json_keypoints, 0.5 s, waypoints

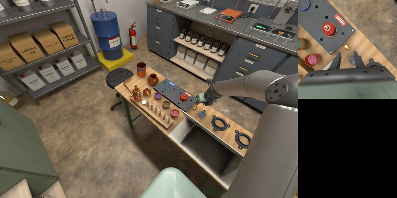R 554 303 103, 19 23 -95, 77 -64 0, 38. Base. Head 46 53. Camera -16 203 765, 42 43 -80, 71 -70 0
{"arm": {"points": [531.0, 275.0, 217.8, 531.9, 321.0, 103.2, 576.8, 284.0, 103.4]}, "base": [0.0, 0.0, 0.000], "head": [0.796, 0.921]}

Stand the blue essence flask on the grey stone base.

{"arm": {"points": [523.7, 223.5, 201.5, 527.2, 272.5, 88.2, 572.0, 235.5, 88.5]}, "base": [0.0, -0.2, 0.000]}
